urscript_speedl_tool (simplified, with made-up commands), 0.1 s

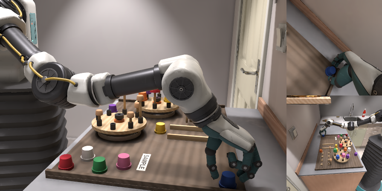R 178 310 529, 0 100 0, 100 0 -3, 39, tips 15 20 124, 24 73 125, 6 74 125, -10 40 66, -21 39 60. Base. Camera 350, 0 26 96, 100 0 0

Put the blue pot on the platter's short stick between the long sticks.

speedl(in_tool([0.000, 0.003, 0.013, -0.03, 0.01, 0.00]), a=5)
rq_move(173)
set_thumb([0.000, 0.000, 0.000])
set_index([0.000, 0.000, 0.000])
set_middle([0.000, 0.000, 0.000])
set_ring([0.000, 0.000, 0.000])
set_little([0.000, 0.000, 0.000])
set_base([0.000, 0.000, 0.00])
